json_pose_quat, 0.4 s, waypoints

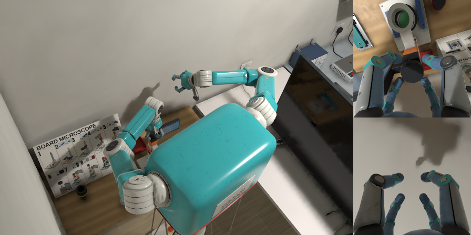R 488 -285 1171, 71 0 -70, 56 60 57, 44, tips 0 -29 123, 29 0 123, 0 29 123, -29 0 123. L 409 -70 1005, 0 -1 -100, -32 95 -1, 51, tips 0 32 123, 32 0 123, 0 -33 123, -33 0 123. Base. Camera -352 557 2414, 43 -44 -79, -64 -77 8
{"right": {"position": [0.488, -0.285, 1.171], "rotation": [0.346, 0.410, 0.826, 0.171], "gripper": 0.044, "thumb": [0.000, -0.029, 0.123], "index": [0.029, 0.000, 0.123], "middle": [0.000, 0.029, 0.123], "ring": [-0.029, 0.000, 0.123]}, "left": {"position": [0.409, -0.070, 1.005], "rotation": [0.003, 0.164, -0.986, 0.006], "gripper": 0.051, "thumb": [0.000, 0.032, 0.123], "index": [0.032, 0.000, 0.123], "middle": [0.000, -0.033, 0.123], "ring": [-0.033, 0.000, 0.123]}, "base": [0.000, 0.000, 0.000]}

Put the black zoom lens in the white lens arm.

{"right": {"thumb": [0.000, -0.029, 0.124]}, "left": {"position": [0.419, -0.044, 1.045], "rotation": [-0.014, 0.213, -0.977, 0.012], "gripper": 0.064, "thumb": [0.000, 0.039, 0.123], "index": [0.039, 0.000, 0.123], "middle": [0.000, -0.039, 0.123], "ring": [-0.039, 0.000, 0.123]}}
